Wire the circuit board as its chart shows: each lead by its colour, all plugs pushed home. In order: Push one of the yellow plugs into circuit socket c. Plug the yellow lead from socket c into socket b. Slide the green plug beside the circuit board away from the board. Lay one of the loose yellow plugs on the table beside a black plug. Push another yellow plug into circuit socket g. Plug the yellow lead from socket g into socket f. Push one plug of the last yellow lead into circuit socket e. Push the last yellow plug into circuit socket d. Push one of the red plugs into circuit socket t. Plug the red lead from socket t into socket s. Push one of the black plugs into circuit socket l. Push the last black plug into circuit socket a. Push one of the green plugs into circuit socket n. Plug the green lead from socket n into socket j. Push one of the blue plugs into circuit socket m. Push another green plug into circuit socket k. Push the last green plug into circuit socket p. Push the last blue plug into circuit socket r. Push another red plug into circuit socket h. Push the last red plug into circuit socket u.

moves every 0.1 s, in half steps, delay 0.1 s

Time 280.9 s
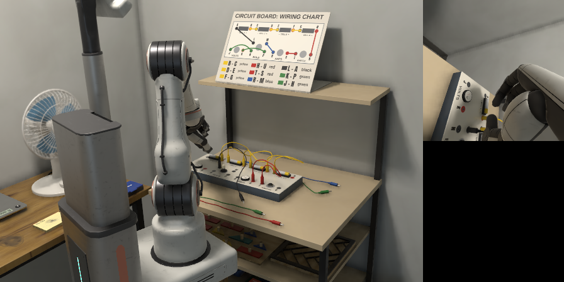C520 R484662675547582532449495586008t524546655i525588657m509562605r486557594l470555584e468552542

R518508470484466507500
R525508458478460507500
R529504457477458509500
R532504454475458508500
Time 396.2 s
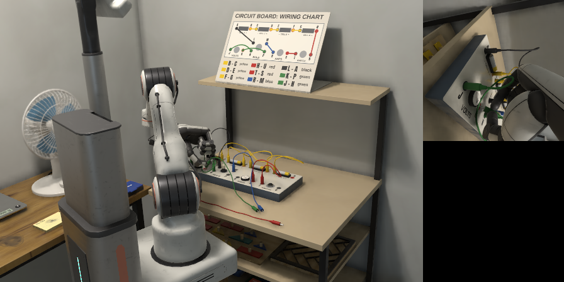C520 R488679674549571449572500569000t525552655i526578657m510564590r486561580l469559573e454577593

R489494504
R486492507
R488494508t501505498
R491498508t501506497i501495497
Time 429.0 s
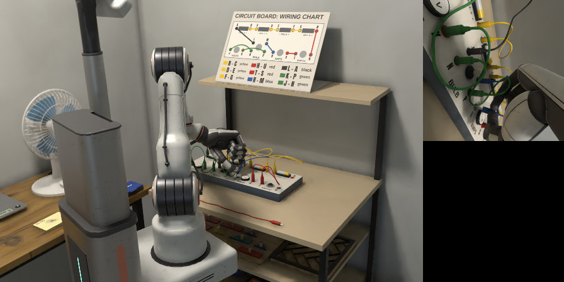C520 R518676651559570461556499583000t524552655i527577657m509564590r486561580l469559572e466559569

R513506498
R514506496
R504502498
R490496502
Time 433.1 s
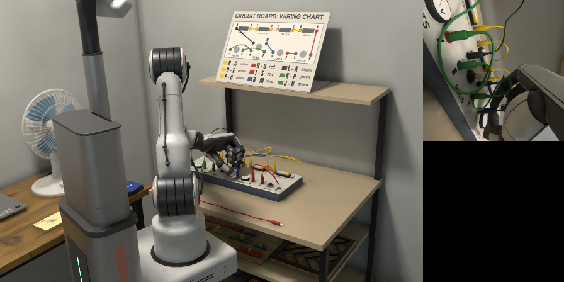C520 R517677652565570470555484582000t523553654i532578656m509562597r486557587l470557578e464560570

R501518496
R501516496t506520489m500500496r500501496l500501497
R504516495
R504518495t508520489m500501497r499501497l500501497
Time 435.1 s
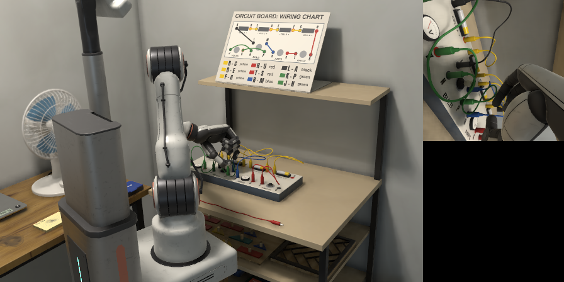C520 R512669654565570470555484582008t524546655i525588657m509562605r486557594l469556584e463558566

hold
hold
R490484487510516506500
R481470476521532513500
R478464473525536514500
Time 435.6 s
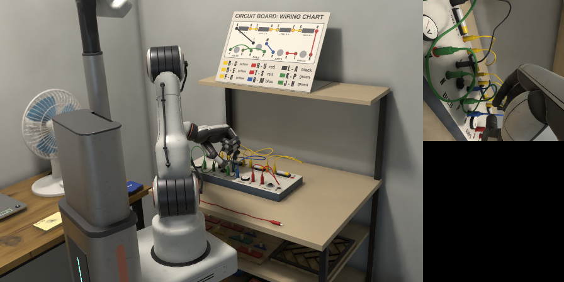C520 R510667653560573469562482576008t524546655i525588657m509562605r486557594l469556584e463557564

R479468472524538512500
R482472469524542512500
R486476464522544514500
R494484458521542513500
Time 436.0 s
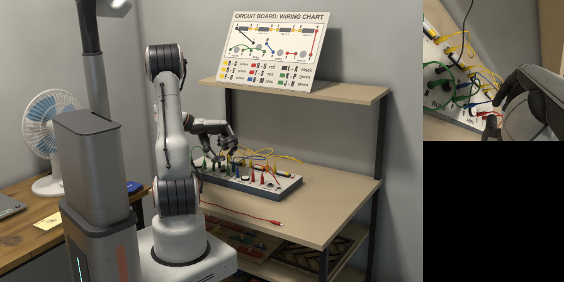C520 R505661645541586469585477547008t524546655i525588657m509562605r486557594l469556584e463555559

R501490453521544510500
R506498447519544508500
R509500447518544507500
R509502447517546504500
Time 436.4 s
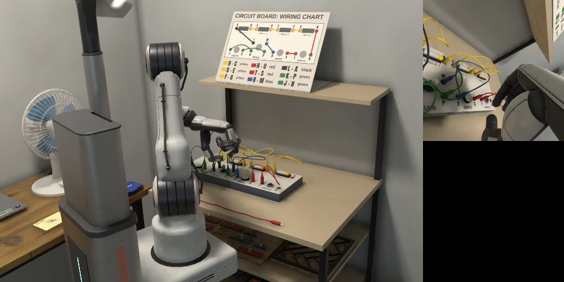C520 R505660635525593473597478513008t524546655i525588657m509562605r486557594l469556584e465554554

R506502447516546503500
R507502446517548502500
R507502448516546500500
R505502449516546500500
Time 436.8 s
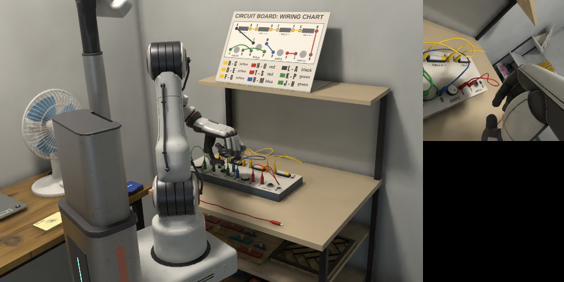C520 R506661624515597479595481477008t524546655i525588657m509562605r486557594l469556584e466553551

R505502449514546499500
R506502450514548496500
R506502453512548495500
R506502453512546495500
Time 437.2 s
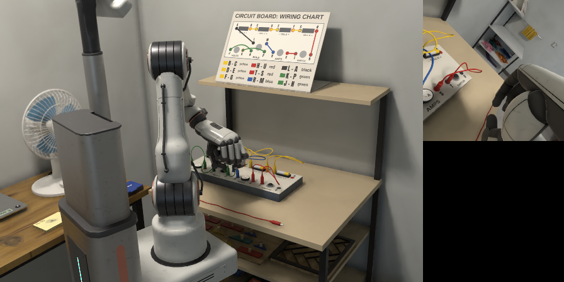C520 R506662615511598486583484447008t524546655i525588657m509562605r486557594l469556584e467552548

R509504453511546494500
R515506452509546492500
R518506452511548491500
R519508453509546489500
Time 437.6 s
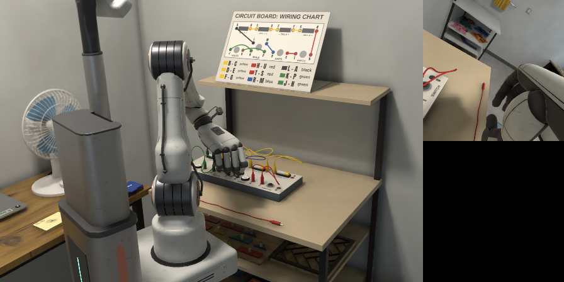C520 R509663605512599492558486420008t524546655i525588657m509562605r486557594l469556584e468552546

R523510454506546490500
R523514454505546488500
R522516456505548488500
R521520457505548488500
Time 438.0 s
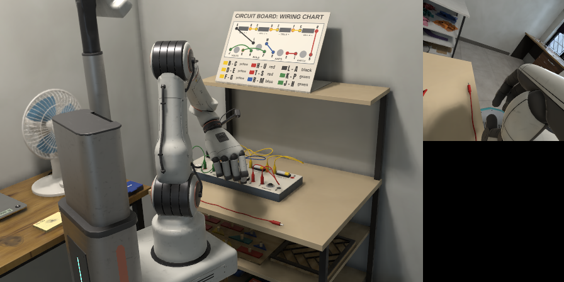C520 R514666596518598493525488404008t524546655i525588657m509562605r486557594l469556584e470552546

R521524460503546490500
R521528463502546489500
R523530467502546489500
R525530471502546489500
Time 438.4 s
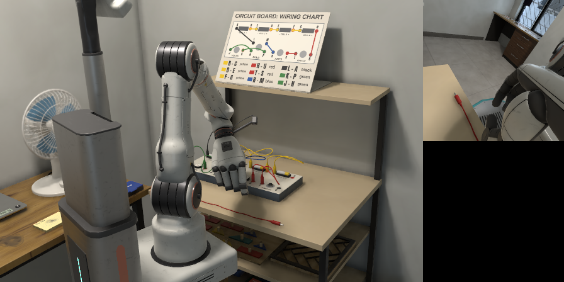C520 R519673586524596487484491402008t524546655i525588657m509562605r486557594l469556584e474553551

R529532475503546487500
R534536485503544487500
R536536494505544488500
R536534502505538488500
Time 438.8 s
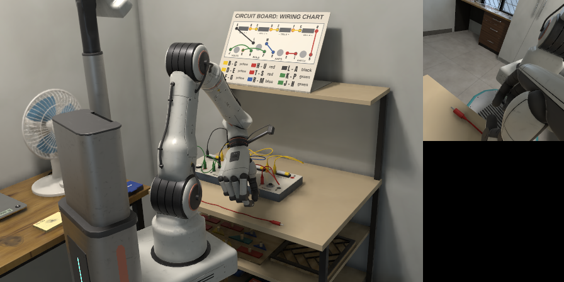C520 R526680583527594481454496411008t524546655i525588657m509562605r486557594l469556584e482557558

R531528503505528491500
R519516503504516495500
hold
hold
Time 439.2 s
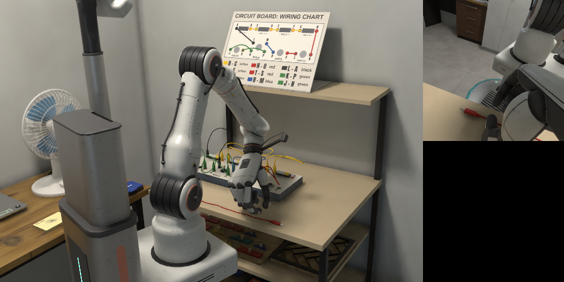C520 R531685583528593478438500422008t524546655i525588657m509562605r486557594l469556584e487559562

hold
R517506486
R535516472500498500500
R537526469
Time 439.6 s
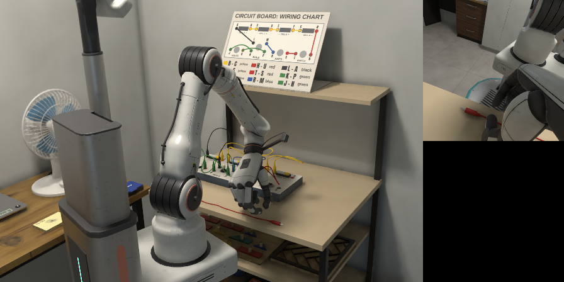C520 R535686581528593479439500421008t524546655i525588657m509562605r486557594l469556584e488559562

R529532475500498500500
R517530486
R507526492
R500518497
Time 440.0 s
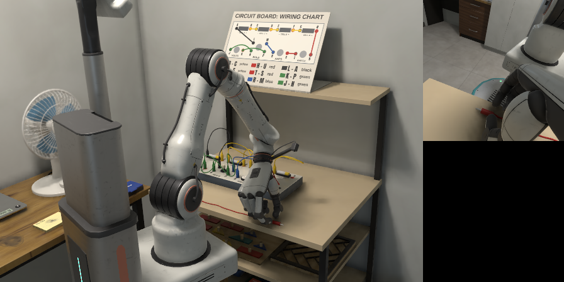C520 R539692577528593478439500420008t524546655i525588657m509562605r486557594l469556584e493561564

R498510499
R500506500
hold
Rt499501501i500498501
Rt499503501i500496501
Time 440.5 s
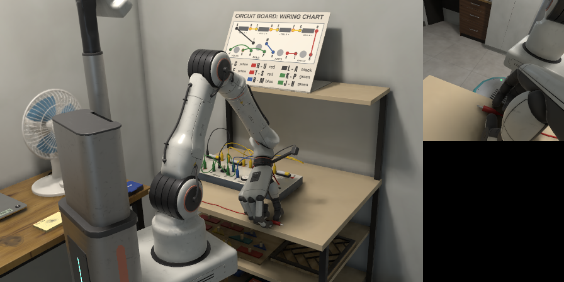C520 R539694577529593479440500420007t525546654i525587656m509562605r486557594l469556584e493562565

Ri500496501
Rt499503500i500495500
Rt499503500i500495500
Ri500495500
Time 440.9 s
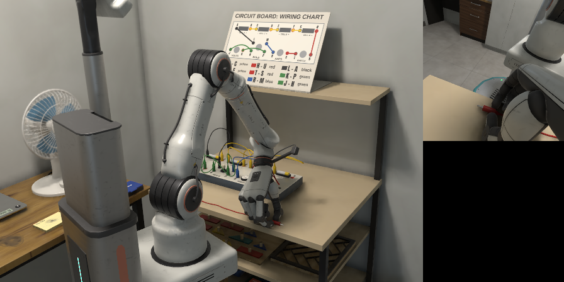C520 R539694578529593479440501420001t525549654i526581656m509562605r486557594l469556584e493562565

R498502496t499503501i500496501
R498498496t499499501i500500501
R500492497t500501499i501499499m499500499r500500499
R498486499t500504498i501496497m500500496r500500496l501501497
